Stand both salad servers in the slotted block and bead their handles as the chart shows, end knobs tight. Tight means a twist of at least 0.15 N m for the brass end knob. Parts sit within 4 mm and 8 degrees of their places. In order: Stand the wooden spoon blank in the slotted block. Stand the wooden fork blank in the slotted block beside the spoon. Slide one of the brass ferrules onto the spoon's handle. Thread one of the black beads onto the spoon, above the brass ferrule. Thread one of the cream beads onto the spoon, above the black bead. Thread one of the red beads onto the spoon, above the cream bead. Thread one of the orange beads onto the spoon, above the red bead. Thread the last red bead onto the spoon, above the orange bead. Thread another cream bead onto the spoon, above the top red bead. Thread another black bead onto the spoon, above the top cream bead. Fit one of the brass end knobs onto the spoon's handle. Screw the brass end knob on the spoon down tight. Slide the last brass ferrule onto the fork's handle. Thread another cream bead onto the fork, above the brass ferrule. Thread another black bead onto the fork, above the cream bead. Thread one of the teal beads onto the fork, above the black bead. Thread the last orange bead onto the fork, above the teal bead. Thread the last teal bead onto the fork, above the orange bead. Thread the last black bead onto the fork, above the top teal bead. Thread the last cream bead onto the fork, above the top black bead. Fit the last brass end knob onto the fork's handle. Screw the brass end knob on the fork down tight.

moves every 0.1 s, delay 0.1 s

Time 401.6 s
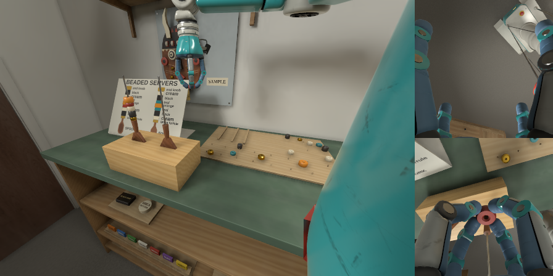C526 R482511368501600500515500401018t500487623i516500623m500519623r485500623e551462348 L402461258501600500567500575126t500573623i573500623m500427623r427500623e396436191 E451526

R457471489500495500500i491501496m501490496r508501496
R456474487500495501500i491501496m501490496r508501496
R454477484500496501500i491501496m501490496r508501496
R455483482501497500500i491501495m501490495r507501496
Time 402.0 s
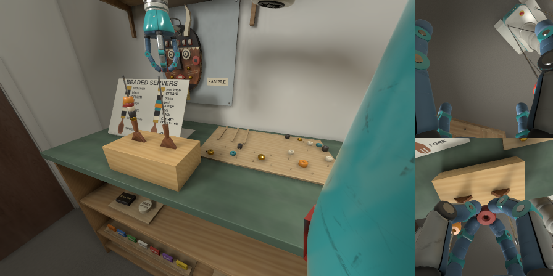C526 R465501364500600499521499402018t500487623i516500623m500519623r485500623e536459346 L402461258501600500567500575126t500573623i573500623m500427623r427500623e396436191 E451526

R458487482501497500500i491501495m501490495r507501496
R464492483500497500500i491501496m501490496r508501497
R469495485500498500500i491501496m501490496r508501496
R476497487500498500500i491501496m501490496r508501496
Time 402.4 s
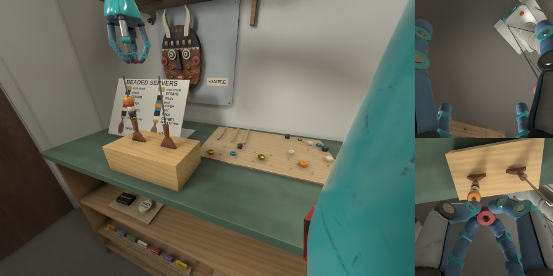C526 R447497357501600499525499403018t500487623i516500623m500519623r485500623e517457339 L402461258501600500567500575126t500573623i573500623m500427623r427500623e396436191 E451526

R483498490i491502496m501490496r508502496
R492499495501499501500i491502496m501490496r507502497
Ri491502496m501490496r507502497
Ri491502496m501490496r507502497
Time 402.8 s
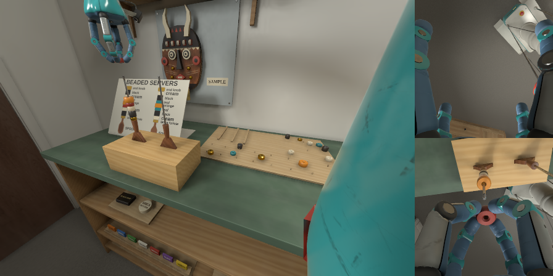C526 R441497354501600500527500404018t500487623i516500623m500519623r485500623e509457335 L402461258501600500567500575126t500573623i573500623m500427623r427500623e396436191 E451526

R501498499i491502496m501490496r507502497
R500499499i491502496m501490496r507502497
R500503500i491502496m501490496r507502497
R501508501i491502496m501490496r507502497
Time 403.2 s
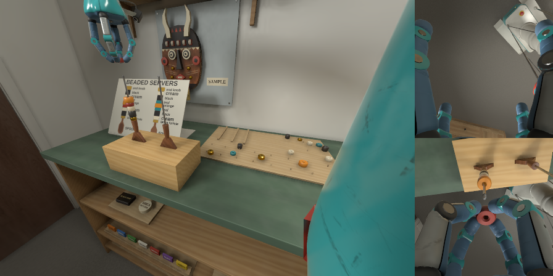C526 R441497354500600500527500404018t500487623i516500623m500519623r485500623e509457335 L402461258501600500567500575126t500573623i573500623m500427623r427500623e396436191 E451526

R501511500i491502496m501490496r507502497
R501512500i491502496m501490496r507502497
R501511499i491502496m501490496r507502497
R501510499i491502496m501490496r507502497
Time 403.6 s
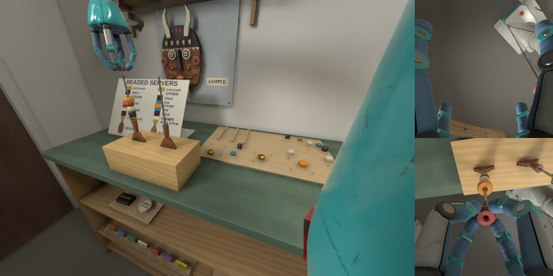C526 R441503354500600500527500404018t500487623i516500623m500519623r485500623e510460336 L402461258501600500567500575126t500573623i573500623m500427623r427500623e396436191 E451526

R501512499i491502496m501490496r507502497
R501514500i491502496m501490496r507502497
R500519500i491502496m501490496r507502497
R500523499i491502496m501490496r507502497
